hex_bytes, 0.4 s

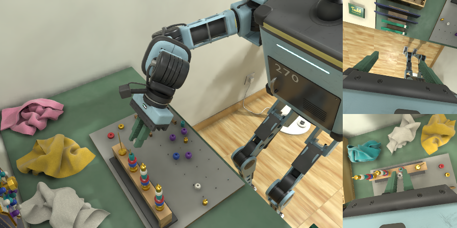R -91 542 434, -42 86 -29, -57 0 82, 16. L 390 391 252, 0 100 0, -57 0 82, 110. Base. Camera 743, 0 72 70, 100 0 0

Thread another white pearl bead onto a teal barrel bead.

81780A801800800800EA9800800800800800800000800800800
